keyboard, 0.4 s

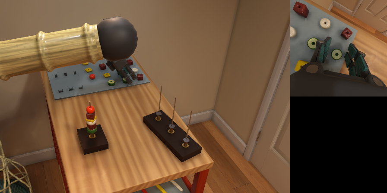R -43 763 1212, 43 86 28, 55 0 -84, 52. Base. Camera 803, 3 59 81, 100 -5 0

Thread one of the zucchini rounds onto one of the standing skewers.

> f2
